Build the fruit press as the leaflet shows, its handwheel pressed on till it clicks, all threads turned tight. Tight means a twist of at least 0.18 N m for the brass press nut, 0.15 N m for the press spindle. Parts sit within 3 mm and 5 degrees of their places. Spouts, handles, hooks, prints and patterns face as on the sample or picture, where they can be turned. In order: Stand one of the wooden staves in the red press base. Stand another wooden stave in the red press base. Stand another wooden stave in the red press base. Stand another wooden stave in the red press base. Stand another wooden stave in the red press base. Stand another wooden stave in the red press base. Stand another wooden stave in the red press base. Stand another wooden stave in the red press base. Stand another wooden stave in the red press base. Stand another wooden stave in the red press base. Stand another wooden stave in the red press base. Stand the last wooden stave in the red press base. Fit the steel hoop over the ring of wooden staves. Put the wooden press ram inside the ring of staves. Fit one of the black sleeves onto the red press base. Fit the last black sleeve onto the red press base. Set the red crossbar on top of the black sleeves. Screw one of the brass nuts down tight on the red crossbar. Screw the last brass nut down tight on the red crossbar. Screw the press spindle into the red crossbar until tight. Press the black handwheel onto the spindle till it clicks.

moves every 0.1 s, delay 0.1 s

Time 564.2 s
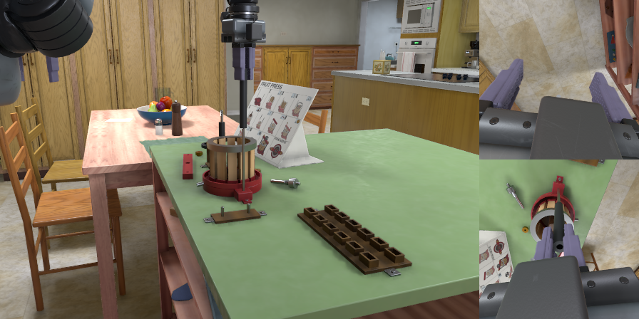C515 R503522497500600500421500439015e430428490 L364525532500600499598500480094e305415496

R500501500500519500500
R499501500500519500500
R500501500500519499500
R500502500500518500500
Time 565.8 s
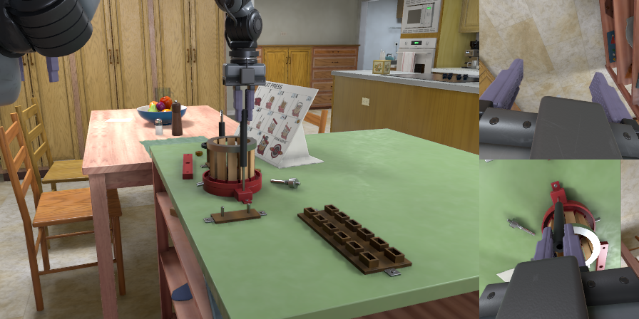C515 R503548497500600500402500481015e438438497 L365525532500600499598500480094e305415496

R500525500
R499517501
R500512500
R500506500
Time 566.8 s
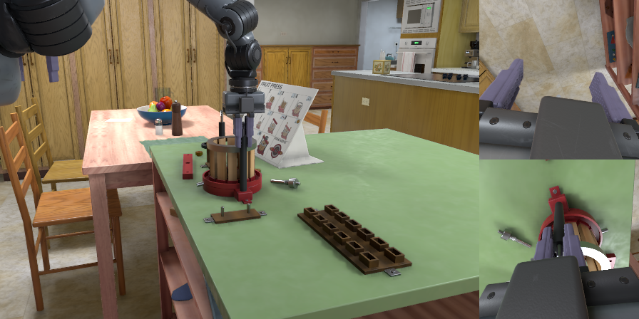C515 R503562497500600500402500481015e443446501 L365525532500600499598500480094e305415496

hold
hold
R500499500
R500493500
R500484500
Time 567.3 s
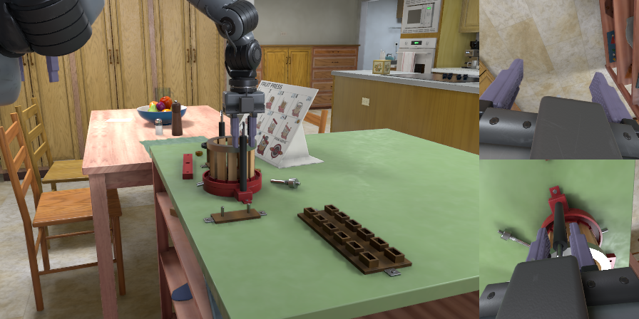C515 R503562497500600500402500481029e443446501 L365525532500600499598500480094e305415496

R500471500
R499460502500500500519e486476486
R493461506
R485469512500501500500
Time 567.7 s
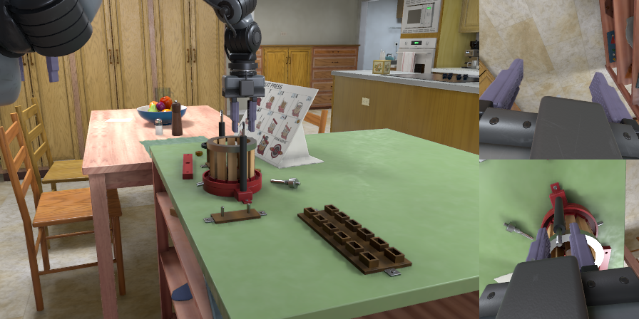C515 R503550497500600500402500481029e438439498 L364525532500600499598500480094e305415496

R474484521
R467498530500501501500
R465510535500501501500
R466516536500501500500e478507506
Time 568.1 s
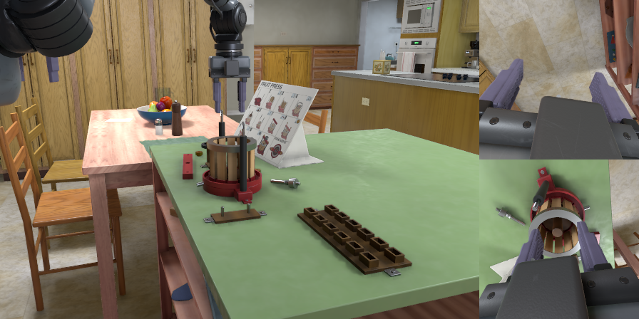C515 R492542506500600500402500483048e426434496 L364525532500600499598500480094e305415496

R468521537500501500500e483510507
R470523538500502500500e487513509
R472524539
R474525539500501500500
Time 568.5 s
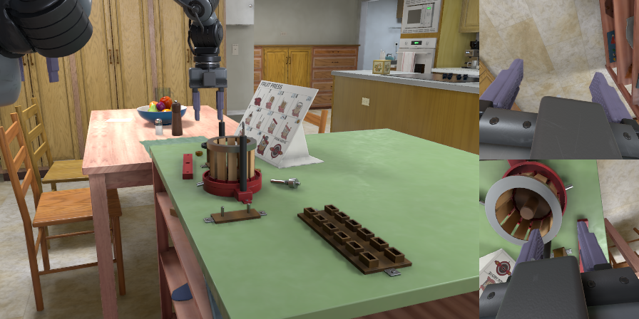C515 R479550523500600500401500485048e419439499 L365525532500600499598500480094e305415496

R477526540
R479526541501501500500
R481527541501501500500
R483529541501501500500
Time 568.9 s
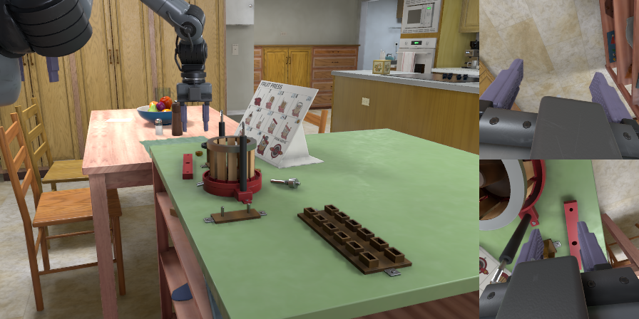C515 R468562540500600499401500486048e417448505 L365525532500600499598500480094e305415496

R486531541501501500500
R488533539500501500500e504539516
R490535535500501500500e503546516
R492535528e502544512
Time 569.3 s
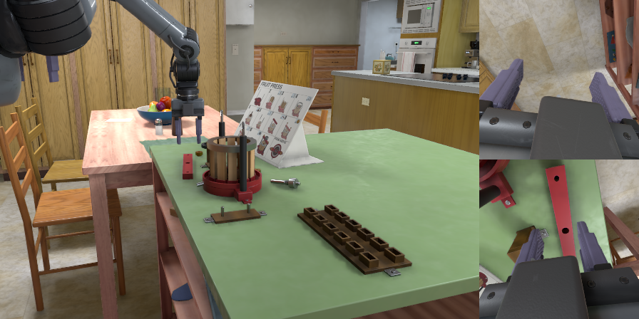C515 R462575558500600499401500488048e419462512 L365525532500600499598500480094e305415496

R497528517e501533507
R499518508e499522504
R500509503e498512502
hold
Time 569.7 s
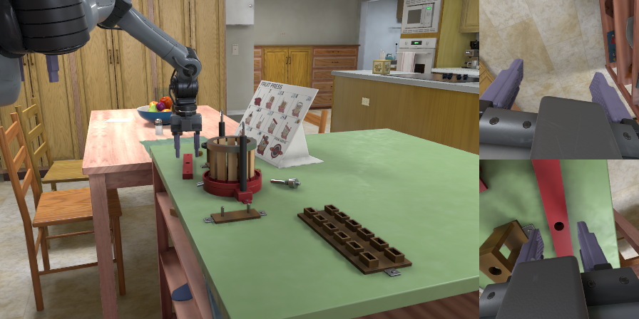C515 R459587566500600499401500489048e420477515 L365525532500600499598500480094e305415496

hold
hold
hold
R501503499
R501507499
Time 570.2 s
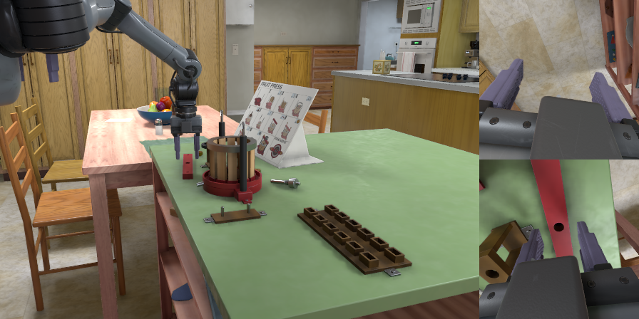C515 R459588567500600500401500488048e420478516 L364525532500600499598500480094e305415496

R500513499
R499517500
R499515500
R500510500
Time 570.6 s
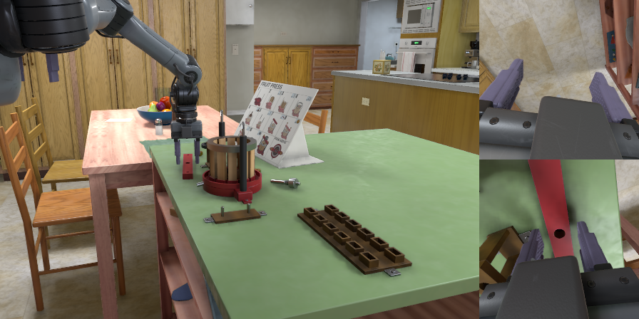C515 R459593566500600500401500488048e421482516 L365525532500600499598500480094e305415496

hold
hold
R501500500501501500460
R500500500500501500460
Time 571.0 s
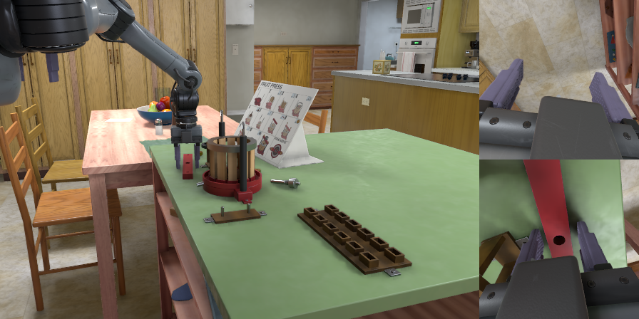C515 R459596566500600500401500488048e422484516 L364525532500600499598500480094e305415496

R500500500500500500460
R500500500500499500460
R500500500500500500470
hold
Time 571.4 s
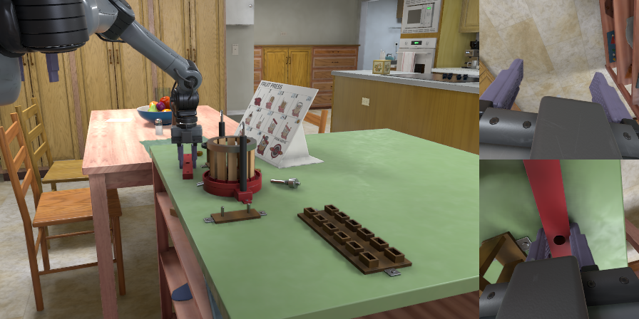C515 R459596566500600500401500489030e422483516 L364525532500600499598500480094e305415496

R500499500
R500494500
R500486499
R502474496500499499500
R502463491
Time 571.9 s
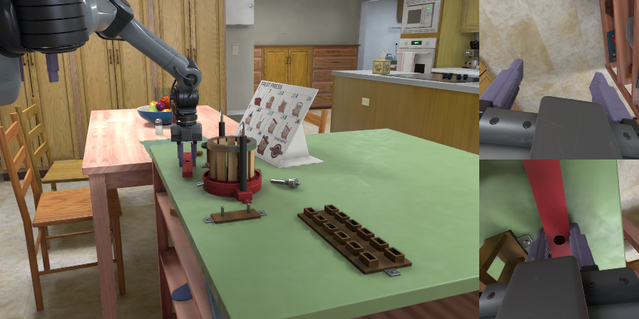C515 R459593566500600500401500489030e421481516 L364525532500600499598500480094e305415496

R504457485500499500500
R506457479499498501500
R509459473499497500500e489469491
R511462470500497500500
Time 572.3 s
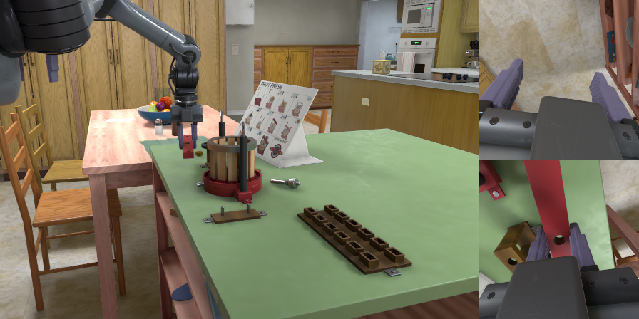C515 R461576560500600500401500487030e414469513 L364525532500600499598500480094e305415496

R514464468500497500500
R517466467499497500500
R521469467499496500500
R524471468499496500500
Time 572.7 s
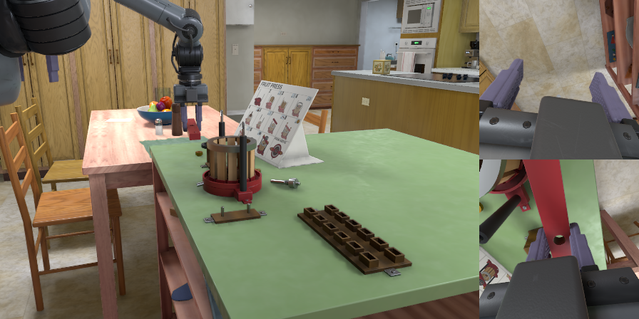C515 R467560546500600500402500482030e410458509 L364525532500600499598500480094e305415496

R527472469499496501500
R529473470500496501500e515483494
R532475471500497500500e519484494
R534477474500497500500e522488495
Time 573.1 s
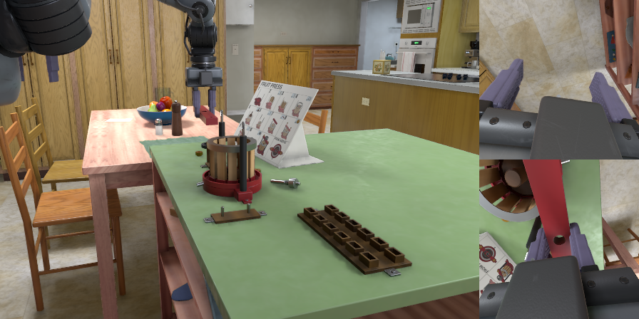C515 R478548532500600500403500476030e413451507 L364525532500600499598500480094e305415496

R534483479499496500500e524493497
R531490483499497500500e523496498
R521499489500498500500e517500500
R512505494e509503502
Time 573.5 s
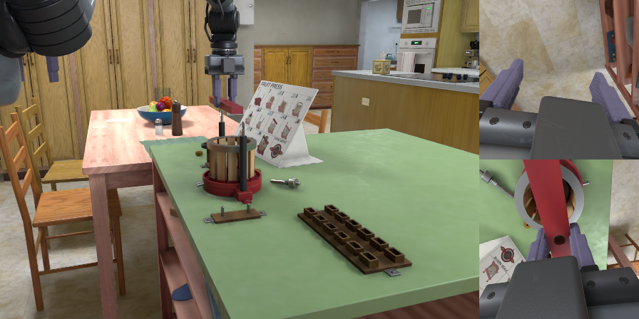C515 R492541523500600500404499471030e424447505 L365525532500600499598500480094e305415496

R505505498e503503502
Re500500500
hold
hold
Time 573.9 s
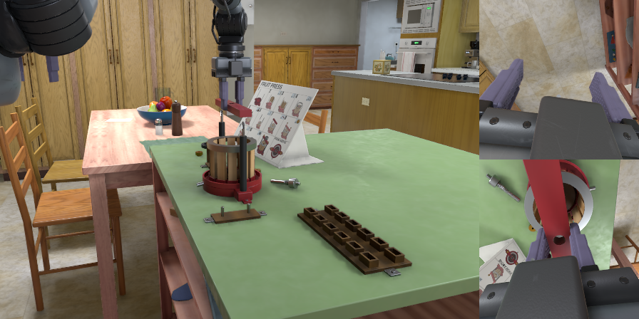C515 R495542521500600500405500470030e426448505 L364525532500600499598500480094e305415496

R499503500
R499506501
R500508501
R501507500
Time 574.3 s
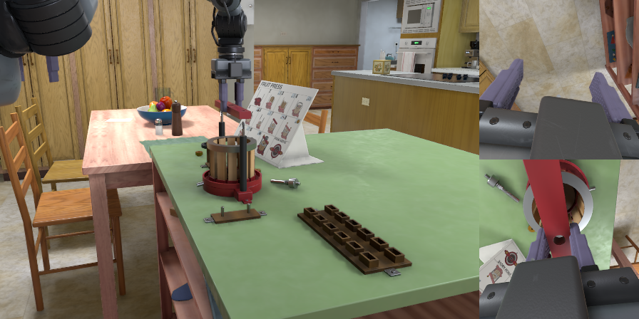C515 R495544521500600500405500470030e426449506 L364525532500600499598500480094e305415496

R500506500
R500505500
hold
hold
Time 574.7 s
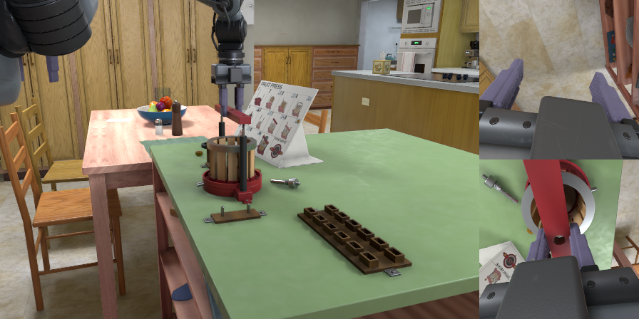C515 R495547521500600500405500470030e427451507 L364525532500600499598500480094e305415496

hold
R500501500
R500504500
R500506500
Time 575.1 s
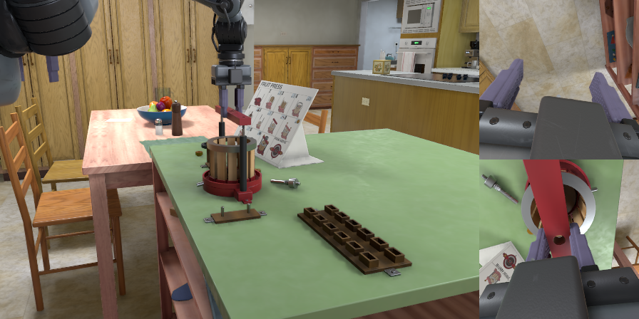C515 R495548521500600500405500470030e427451507 L364525532500600499598500480094e305415496

R500507500
R500507500
R500505500
R500502500
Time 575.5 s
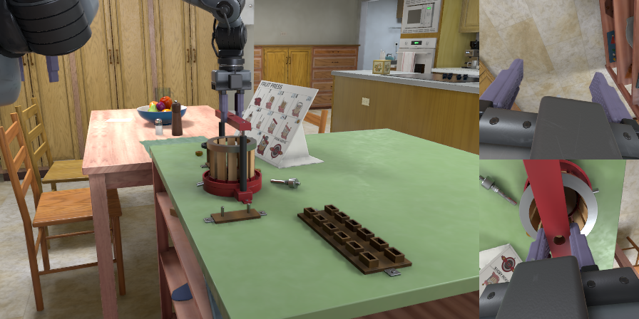C515 R495551521500600500405500470030e427453508 L364525532500600499598500480094e305415496

hold
hold
R500502500
R500505500
R500507500
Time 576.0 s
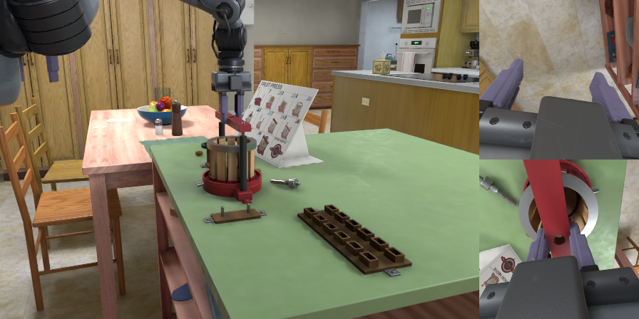C515 R495552521500600500405500470030e428453508 L364525532500600499598500480094e305415496

R500507500500499500500
hold
hold
hold
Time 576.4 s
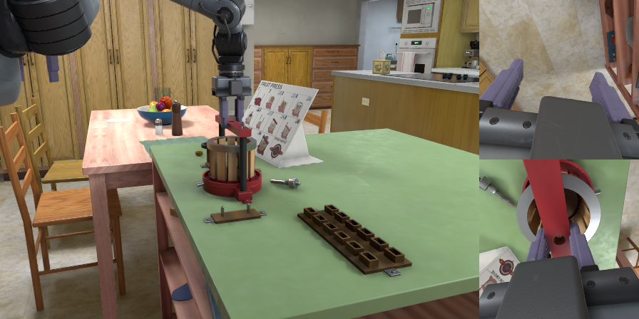C515 R495554521500600500405500470030e428455509 L365525532500600499598500480094e305415496

R500500500500500500512
hold
hold
hold
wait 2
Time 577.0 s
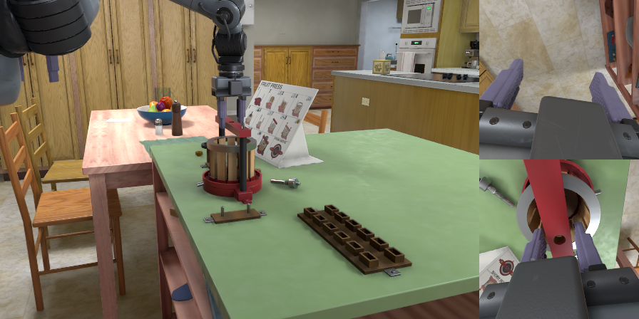C515 R495554521500600500405500470042e428455509 L365525532500600499598500480094e305415496

R500496500
R500490500
R500478500500501500500
R500465500500502500500
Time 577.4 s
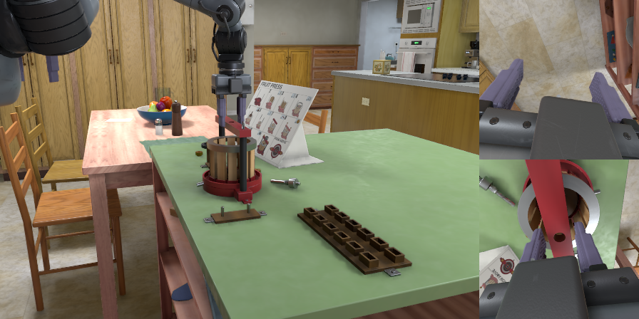C515 R495552521500600500405500470042e428454508 L364525532500600499598500480094e305415496

R500461500500505500500e495476487
R500468500499510500500
R500482500499512500500
R500497500500511500500
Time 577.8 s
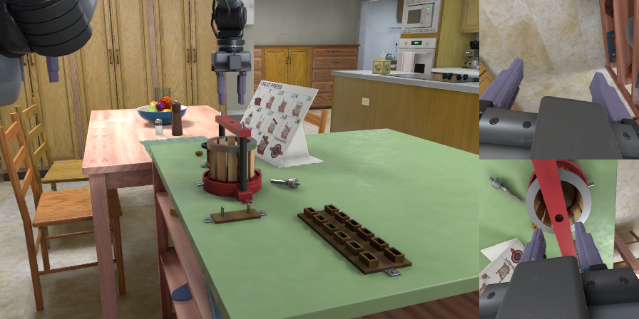C515 R495538521500600500402500478042e426445504 L365525532500600499598500480094e305415496

R500504500500508500500
hold
hold
hold
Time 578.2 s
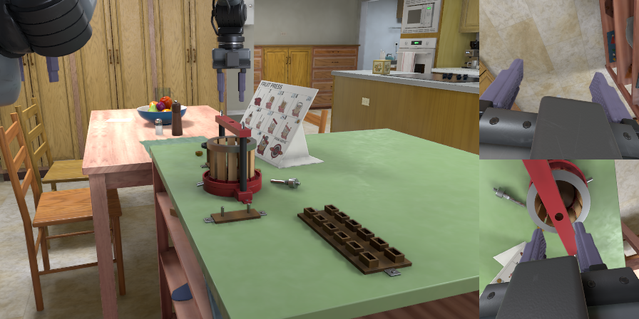C515 R495537521500600500401500490042e426444503 L364525532500600499598500480094e305415496

B503500503
B513501511
B526503524
B539506536
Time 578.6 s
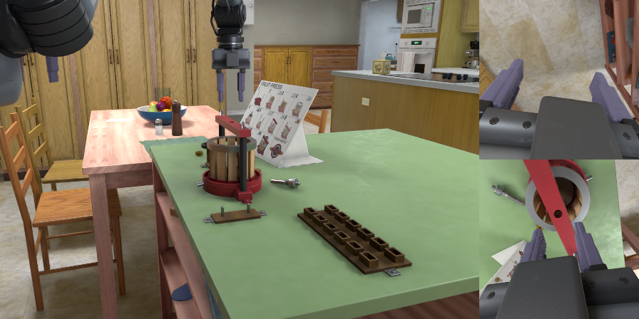C515 R494537524500600500401500488042e425444506 L364525533500600499598500481094e304415497

B550507545
B557508552
B560509556
B560509556
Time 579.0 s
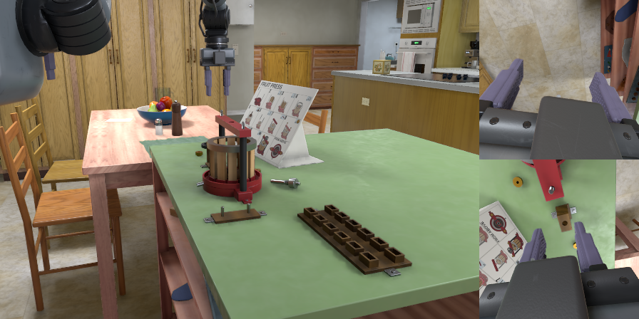C515 R482537562500600500403500475042e416444534 L351525554500600499600500494094e297415510

B557509552
B551508547
B541506539
B530504528
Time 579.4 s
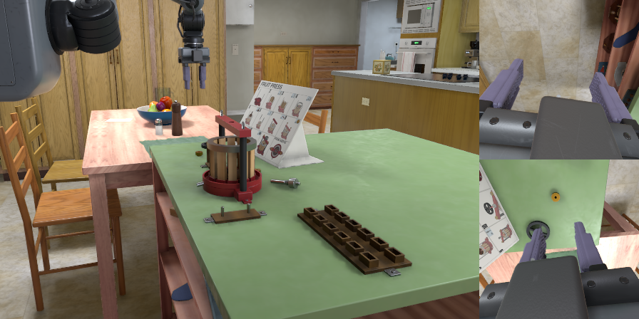C515 R460537606500600500408500460042e400444567 L333524577500600500600500510094e286415524

B516502515
hold
hold
hold
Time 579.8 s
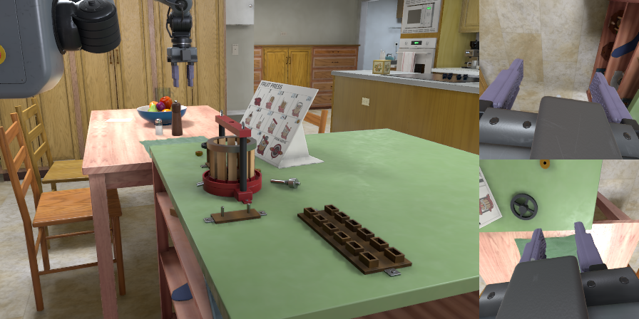C515 R451537620500600500411500455042e393444578 L325524584501600499599500516094e282415528

R499500501
hold
hold
hold
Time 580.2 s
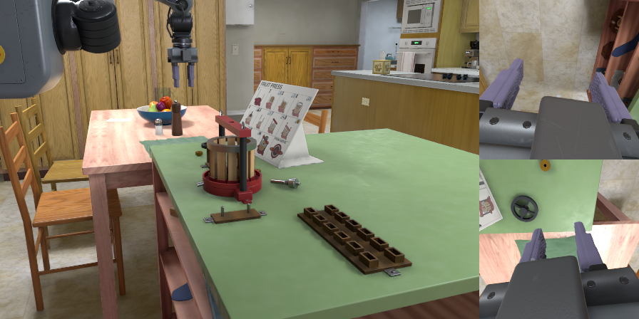C515 R451537619500600500411500455042e393444578 L326525583500600499599500515094e282415528

R504498496500500500503
R509498490
R518504480
R526511471
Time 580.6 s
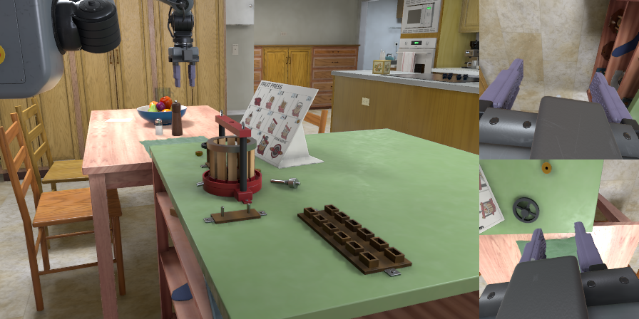C515 R453537617500600500411500455042e393444578 L325525583500600499599500515094e282415528

R531516466
R533519464
R533521464e524508510
R533522464
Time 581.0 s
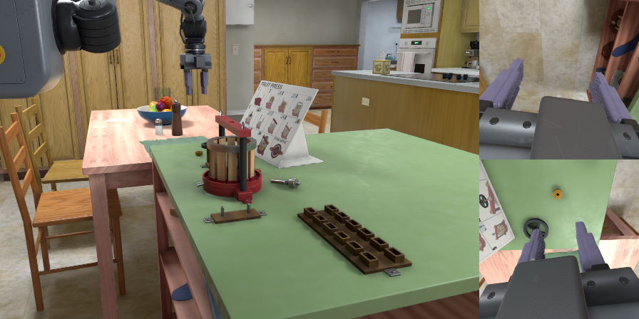C515 R466543603500600500411500455045e399447581 L325525583500600499599500515094e282415528

R533522464500500500500
R532522464
R532522465
R532523465
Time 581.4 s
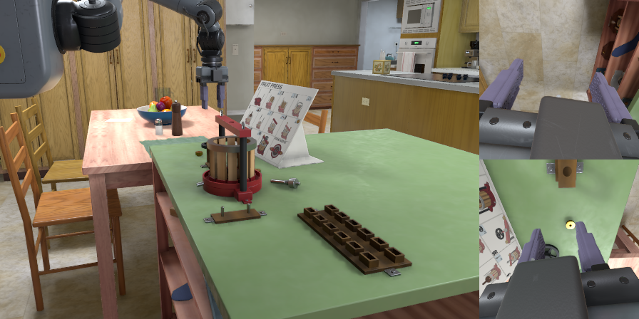C515 R480553587500600500411500455045e413452586 L325525583501600499599500515094e282415528

R532524465
R532525465e544516500
R531526466
R530527467
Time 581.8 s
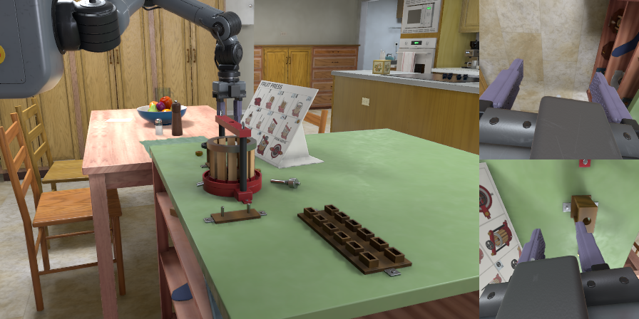C515 R494563571500600500411500455045e431459587 L325525583501600499599500515094e282415528

R529529468500500500500
R529531469
R525533472
R520533478
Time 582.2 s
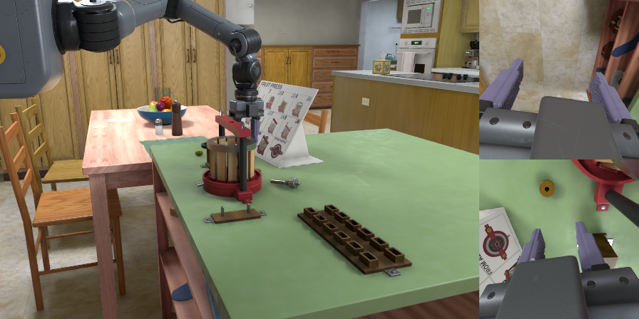C515 R507576557500600500411500455045e450470584 L325525583501600499599500515094e282415528

R512527487
R505519494
R501509499
hold
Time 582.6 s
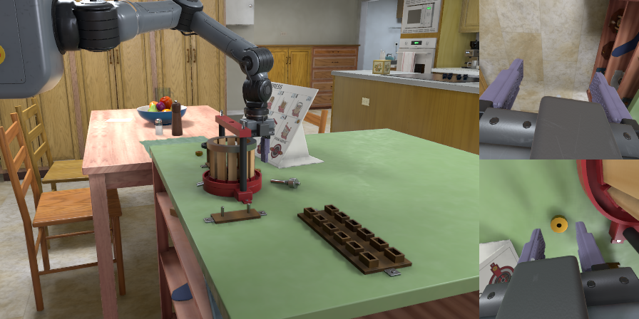C515 R513588550500600500411500455045e459478581 L326525583500600499599500515094e282415528

hold
R500500500
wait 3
R500500499
hold
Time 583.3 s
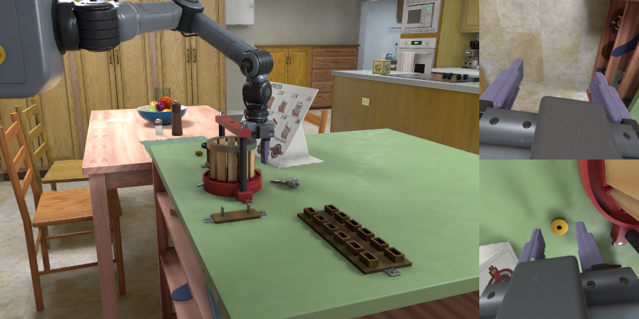C515 R513589550500600500411500455045e460478581 L325525583500600499599500515094e282415528

hold
hold
R500507500
R500513499
R500515499
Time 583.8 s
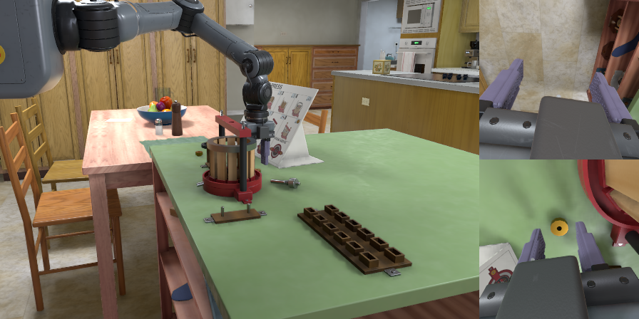C515 R513590550500600500411500455045e460479581 L326525583500600499599500515094e282415528

R501514500
R500509500
R500503500
hold
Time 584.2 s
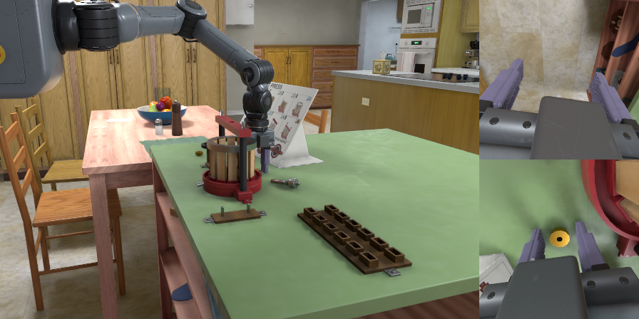C515 R513595550500600500411500455045e462483580 L325525583500600499599500515094e282415528

R500500500500500500460
R500500500500500500460
R500500500500500500460
hold
R500500500500500500466
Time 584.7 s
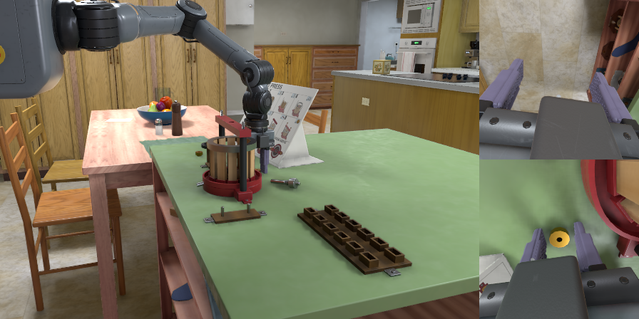C515 R513596550500600500411500455033e462483580 L325525583500600499599500515094e282415528

hold
R500499500
R500493500
R500486500e498489500
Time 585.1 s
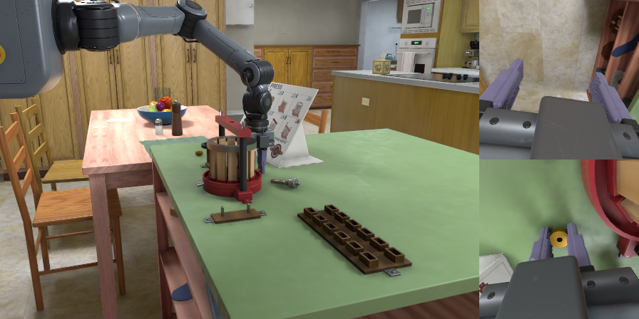C515 R513596550500600500411500455023e462483580 L325525583500600499599500515094e282415528

R500474500
R500463499
R500456497500499500500
R499453493500498500500
